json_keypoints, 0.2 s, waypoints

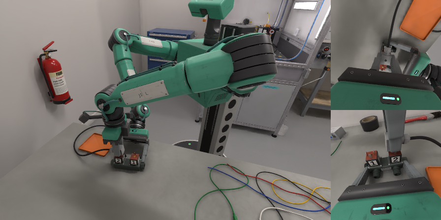R 581 222 21, 52 72 -46, 81 -58 0, 100. L 617 225 89, 0 -1 -100, -54 -84 1, 28. Camera 699 699 547, -42 -74 -53, -88 48 3
{"right": {"points": [519.5, 135.5, 76.4, 532.7, 256.8, 20.8, 630.0, 187.4, 21.0]}, "left": {"points": [617.5, 226.3, 208.8, 604.4, 205.3, 89.0, 630.1, 245.3, 88.6]}}

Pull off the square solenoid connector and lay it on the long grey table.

{"right": {"points": [519.5, 135.5, 76.0, 536.9, 253.9, 20.6, 626.0, 190.3, 20.8]}, "left": {"points": [617.7, 226.4, 208.7, 611.9, 216.8, 88.8, 622.7, 233.6, 88.6]}}
